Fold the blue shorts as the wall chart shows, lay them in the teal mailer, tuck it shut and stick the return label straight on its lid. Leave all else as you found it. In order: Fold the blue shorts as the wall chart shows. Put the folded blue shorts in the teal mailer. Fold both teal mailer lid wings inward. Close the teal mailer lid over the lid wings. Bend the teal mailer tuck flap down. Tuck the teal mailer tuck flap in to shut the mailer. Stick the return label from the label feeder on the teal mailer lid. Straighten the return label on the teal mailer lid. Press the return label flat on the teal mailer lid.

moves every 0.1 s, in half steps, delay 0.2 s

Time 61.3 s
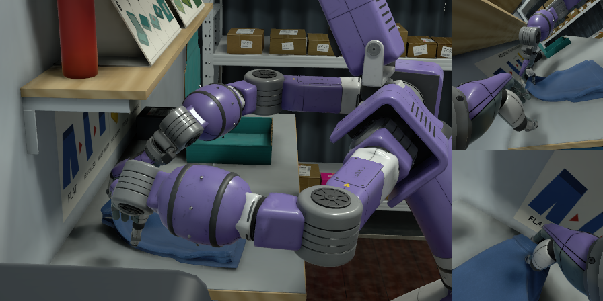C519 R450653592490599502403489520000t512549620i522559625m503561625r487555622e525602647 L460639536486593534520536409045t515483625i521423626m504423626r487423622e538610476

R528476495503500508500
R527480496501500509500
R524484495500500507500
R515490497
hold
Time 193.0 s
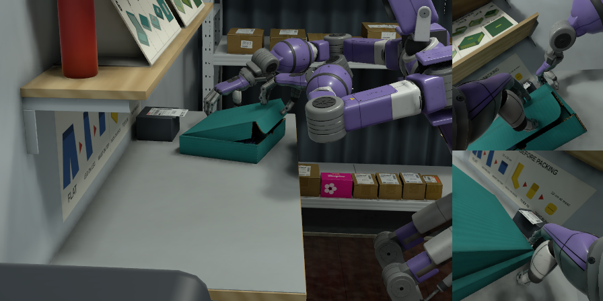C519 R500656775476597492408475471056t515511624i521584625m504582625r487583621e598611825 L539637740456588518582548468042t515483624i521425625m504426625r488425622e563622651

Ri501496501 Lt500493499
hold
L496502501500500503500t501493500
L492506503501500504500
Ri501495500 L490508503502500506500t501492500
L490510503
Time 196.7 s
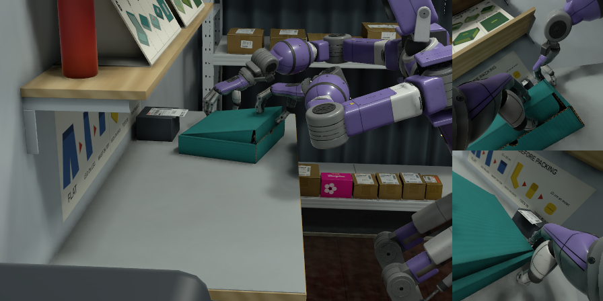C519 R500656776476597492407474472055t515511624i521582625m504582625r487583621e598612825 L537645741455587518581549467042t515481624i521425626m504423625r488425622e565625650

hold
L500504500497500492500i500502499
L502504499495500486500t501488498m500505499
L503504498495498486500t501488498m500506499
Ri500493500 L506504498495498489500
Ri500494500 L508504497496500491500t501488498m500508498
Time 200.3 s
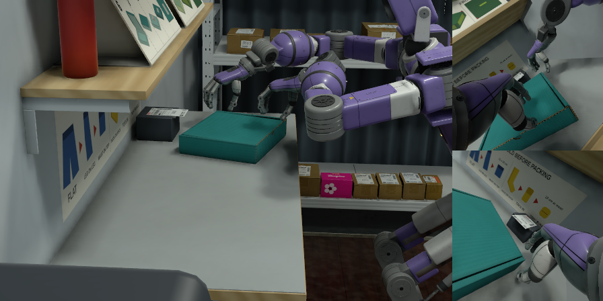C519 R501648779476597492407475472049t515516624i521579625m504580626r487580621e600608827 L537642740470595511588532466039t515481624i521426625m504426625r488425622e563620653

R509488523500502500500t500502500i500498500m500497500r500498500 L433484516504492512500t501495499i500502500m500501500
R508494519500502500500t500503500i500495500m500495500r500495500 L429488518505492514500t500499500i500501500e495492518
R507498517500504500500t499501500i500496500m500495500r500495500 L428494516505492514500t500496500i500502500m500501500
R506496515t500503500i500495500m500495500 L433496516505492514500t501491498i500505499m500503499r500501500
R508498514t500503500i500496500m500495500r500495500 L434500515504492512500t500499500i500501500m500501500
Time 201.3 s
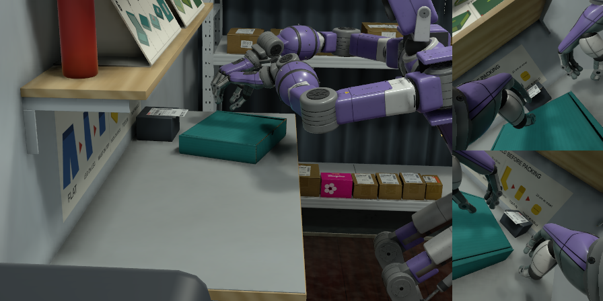C519 R504644788475597493407474475025t515525624i521566625m504566625r487565622e606607831 L501638748449586510584552481031t515475624i521430625m504429625r488428622e561619664

Rt500503500i500498500 L442508512501494509500e500504532
Rt501511498i500494499m500496499 L445508512503494508500t500499500m500499500r500501500e501504533
Rt500501500i500501500m500500501 L449508511503494508500m500501500e501502533
Ri500502500m500501500 L453510509501496509500i500499500m501500500
Rt499496501 L457510508500496507500i500501500m500501500
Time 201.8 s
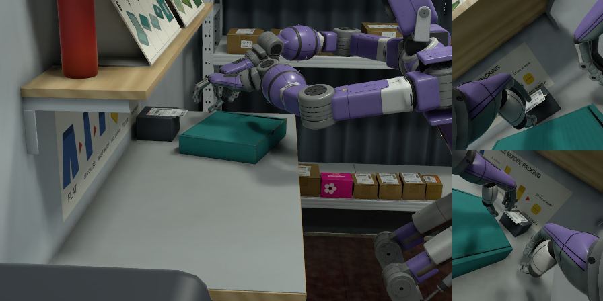C519 R504644788475597493407474475013t516533623i521561625m504562625r487565622e606607831 L486640752443582509580558487031t515476624i521430625m504430625r488430622e561619674

L463510507502496506500i500501500
L479506505
hold
hold
hold
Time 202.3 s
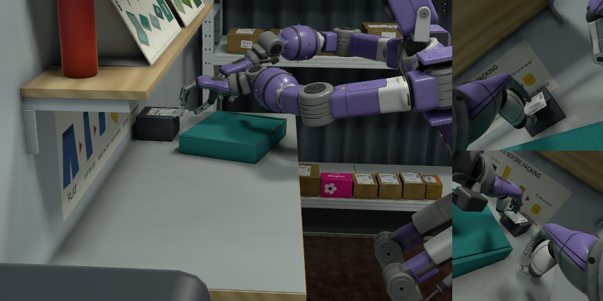C519 R504644788475597493407474475020t515529624i521564625m504564625r487565622e606607831 L478641754439579508578561489030t515476624i521431625m504431625r488430622e562620680

hold
L497504500
L496508501
L494510502
L494510502
L493510500m500501500r500501500
L493508500t500497499i500501500
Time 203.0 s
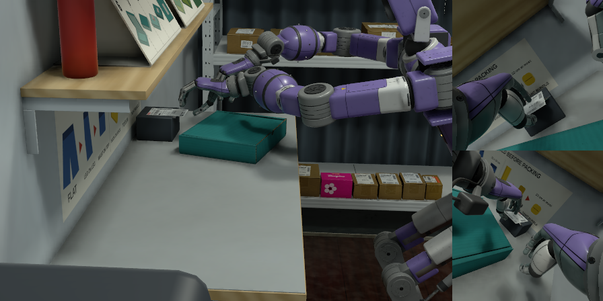C519 R504644788475597493407474475020t515529624i521564625m504564625r487565622e606607831 L477643754439579508578561489030t515476624i521431625m504431625r488430622e563621681

L493508500500502503500t500499500
L491508501m500501500
L490506500500500503500t500498500
L491504501502500503500t499500500
L490506500501500504500t500499500i500502500m500501500r500502500
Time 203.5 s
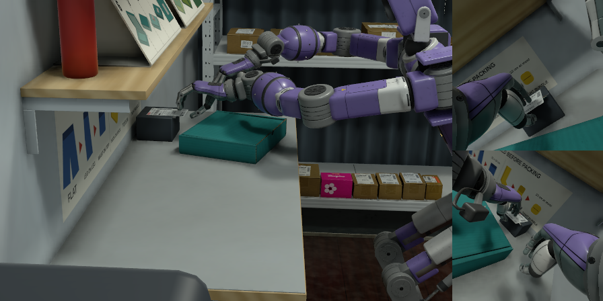C519 R504644788475597493407474475020t515529624i521564625m504564625r487565622e606607831 L475645754438578509577562488028t515474624i521432625m504432625r488431622e563622682

L491504501501500504500t500496499
L491504501501500504500t500499500i500501500
L491502501502500506500t500498500i500501500r500501500
L488502501501500509500t501491498i500505499m500503499
L490500500501500509500t500501500i500499500m500500501r499502500
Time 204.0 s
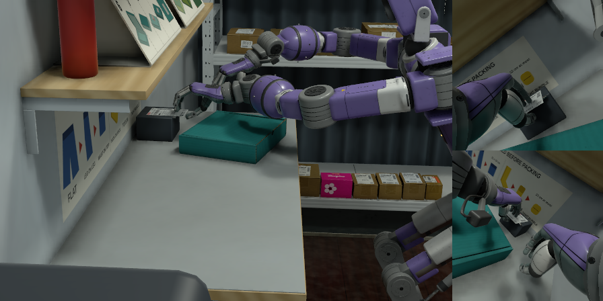C519 R504644788475597493407474475020t515529624i521564625m504564625r487565622e606607831 L472646754435576509575566489023t515472624i521434625m504433625r488433622e564623684

L493500500500500507500t500494499i500503500m500502500
L494500499500500507500t499504502i500499501m500501501r500501500
Lt500498500i500502500m500502500
Lt500504501i500499500m500501500
Lm500500499
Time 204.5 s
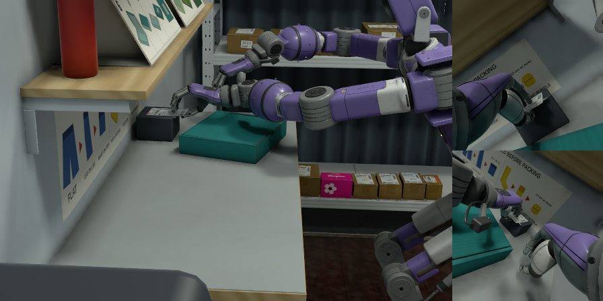C519 R504644788475597493407474475020t515529624i521564625m504564625r487565622e606607831 L470646754430571510570571490018t515468624i521436625m504435625r487435622e564624685

Lm500499500
Lt500499500m500501500r500503500
L500498500t500492498i500504499m500502500
L503494500501500502500t500496500i500504500m500504500r500504500
L503492500t500498500m500504500r500503500
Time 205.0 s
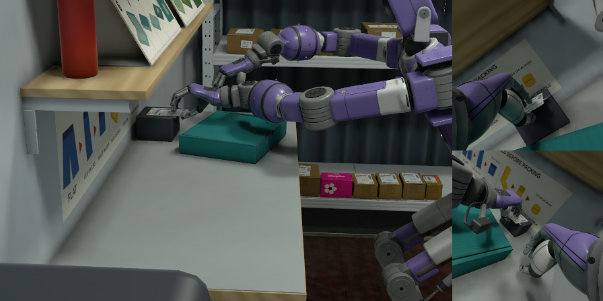C519 R504644788475597493407474475020t515529624i521564625m504564625r487565622e606607831 L470646754430571510570571490019t515470624i521435625m504436625r488436622e564624685

L502494499500500503500t500499501i500503501m500505500r500505500
L502492499500500503500t500497500i500504500m500504500
L503492500t500496500i500505500m500505500r500505500
L503492500500500503500t500496500i500506500m500505500r500505500
L503494500t500496500i500505500m500505500r500505500e498492497
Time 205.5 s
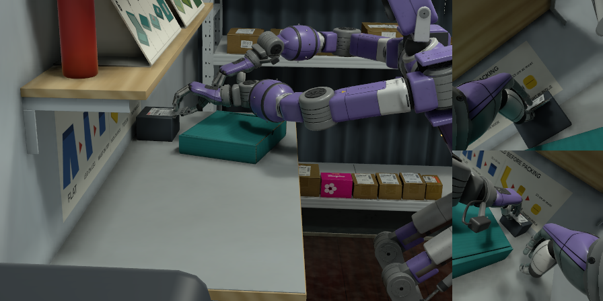C519 R504644788475597493407474475020t515529624i521564625m504564625r487565622e606607831 L470644754429569510569572490007t515464624i521442625m504442625r488442622e564624684

L502498499501500502500t500496500i500506500m500505500r500504500
Lt500496500m500501500
Lt500494498i500504498m500502499r500505500
Lt501486494i499507496m500503497
Lt502480491i499510495m500506497r500504498
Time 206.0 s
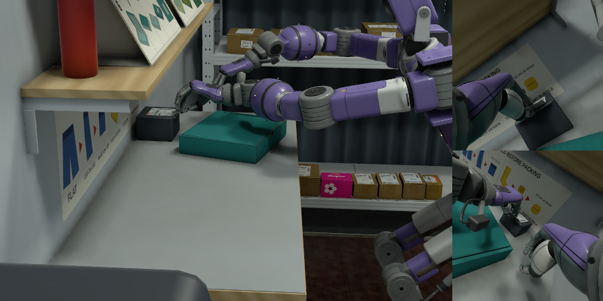C519 R504644788475597493407474475020t515529624i521564625m504564625r487565622e606607831 L471643754428568510567573490000t515461625i521448626m504447626r488449622e564623683

Lr501505498
L500500500i499510496
Lr501504498
Lr501504498
hold
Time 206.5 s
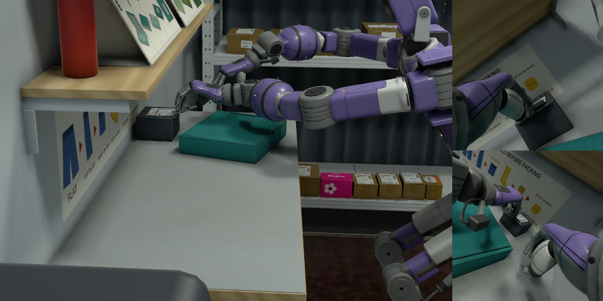C519 R504644788475597493407474475020t515529624i521564625m504564625r487565622e606607831 L471643754428568510567573490000t515460624i521449625m504448625r487451622e564623683

L500498500
L498496501
L498492501
L498490501
L497490500
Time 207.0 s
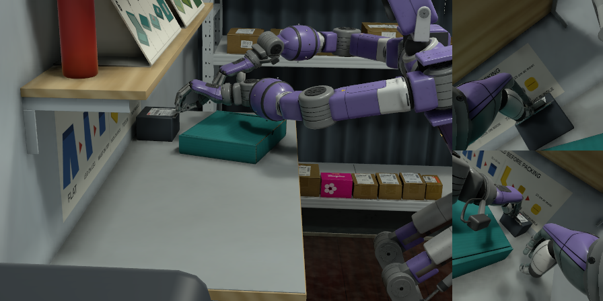C519 R504644788475597493407474475020t515529624i521564625m504564625r487565622e606607831 L470643754428568510567573490000t515459624i521449625m504449625r488451622e564623683

L496490501501500502500
L496490501
L497488500
L497488500
L497488500500500503500
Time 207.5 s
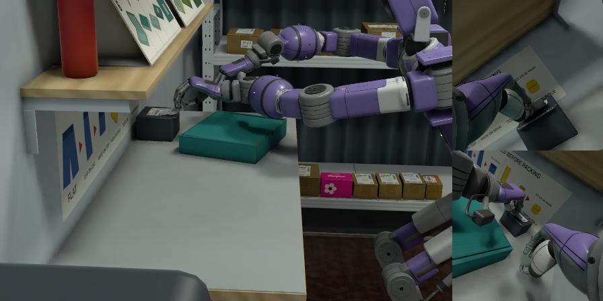C519 R504644788475597493407474475020t515529624i521564625m504564625r487565622e606607831 L469640754427568511567574490000t515459624i521448625m503448625r488454621e563622684

L497488502
L497490502
L496490501501500502500
L496490498
L497490500500500503500
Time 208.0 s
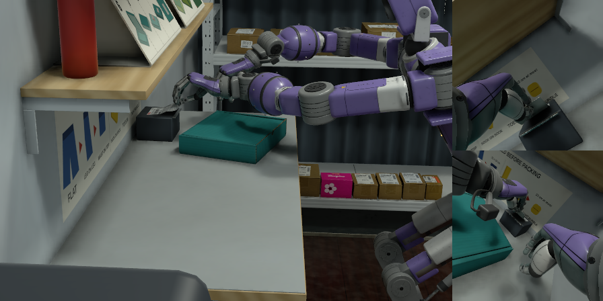C519 R504644788475597493407474475020t515529624i521564625m504564625r487565622e606607831 L469637755426567511566575490000t515458624i521448625m503448625r488454620e563620684

L497490500500500503500
L496490501
L496488501502500503500
L498488501501500504500
L500490500t501483493m501505497
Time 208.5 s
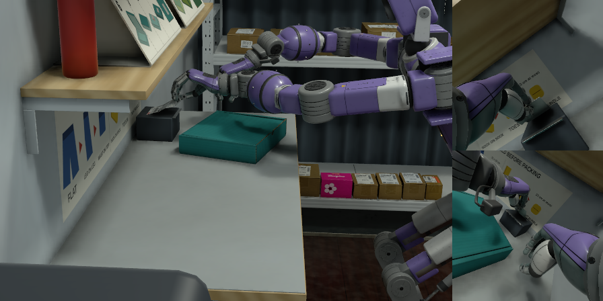C519 R504644788475597493407474475020t515529624i521564625m504564625r487565622e606607831 L467634755425565511564576490000t515458624i521448625m503448625r488454620e563619685

L500490500500500503500
L500488500501500504500
L500488500501500504500
L500488500501500504500
L500490500
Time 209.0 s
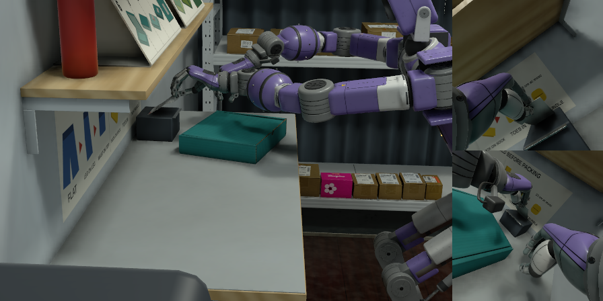C519 R504644788475597493407474475020t515529624i521564625m504564625r487565622e606607831 L467631755423562511562578491000t515458624i521448625m504448625r488454620e563619684

L502490499501500504500
L502490499
L502490499501500504500
L503488500
L503490500501500504500e497492500
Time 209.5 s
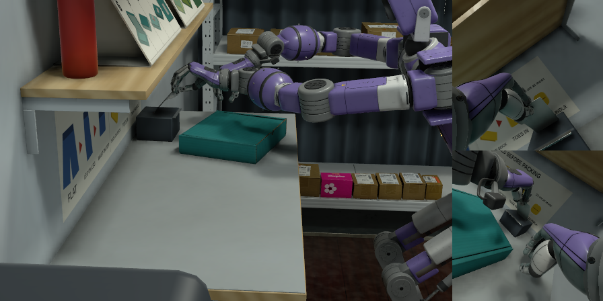C519 R504644788475597493407474475020t515529624i521564625m504564625r487565622e606607831 L468628755421560511559580491000t515458624i521448625m504448625r488454620e563619684

L503492500
hold
L500500500
hold
hold
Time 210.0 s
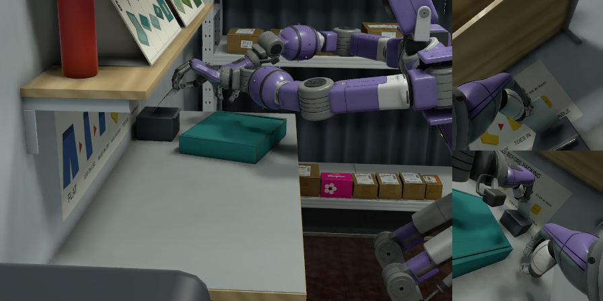C519 R504644788475597493407474475020t515529624i521564625m504564625r487565622e606607831 L468626755419557512557582491000t515458624i521448625m504448625r488454620e563618683

L503500500
L506498498
L508498497
L508498497500502500500
L509498496
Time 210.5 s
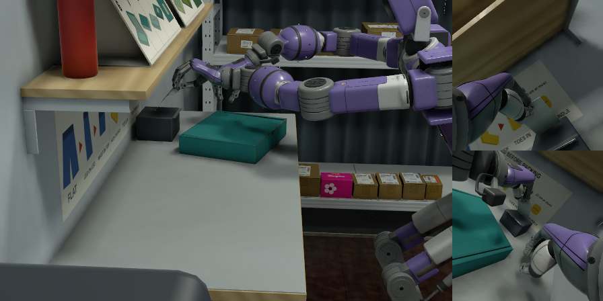C519 R504644788475597493407474475020t515529624i521564625m504564625r487565622e606607831 L469625754419557512557582491000t515458624i521448625m504448625r488454620e562618682

L511496495500502500500
L515496494500502500500
L517496493500502500500
L518498495500504500500
L520498493500504500500
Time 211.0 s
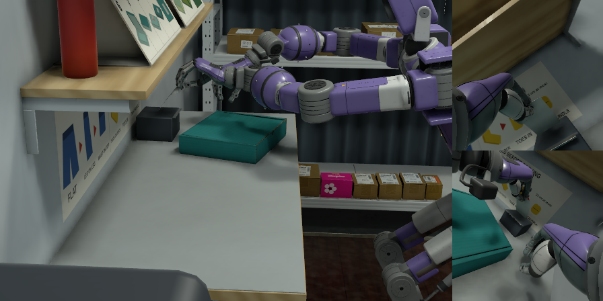C519 R504644788475597493407474475020t515529624i521564625m504564625r487565622e606607831 L472624753419557513557582490000t515458624i521448625m504448625r488454620e562618677

L523498491500504500500
L526500489500504500500
L530502486500506500500e500500461
L534502486500506500500e500498458
L537500483500506500500
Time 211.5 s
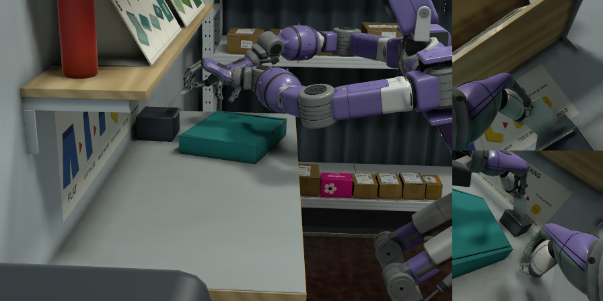C519 R504644788475597493407474475020t515529624i521564625m504564625r487565622e606607831 L479624751420557516556582488000t515458624i521448625m504448625r488454620e561619669

L542502483500508500500
L543502482500508500500
L542504480499508498500
L542504480499508498500e507500458
L542504480500508500500e508500460
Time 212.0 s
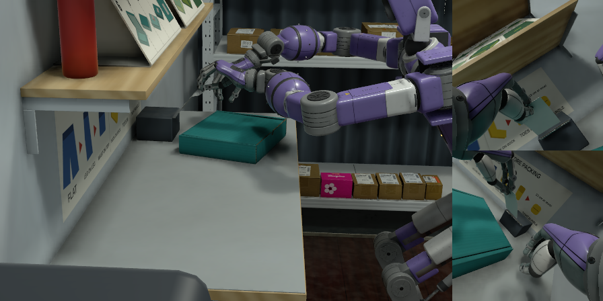C519 R504644788475597493407474475020t515529624i521564625m504564625r487565622e606607831 L490624746421557522555582484000t515458624i521448625m504448625r488454620e562621657

L542504480500506500500e508502463
L541506481502506499500
L533504484500506500500
L530504484500506500500
L528504485
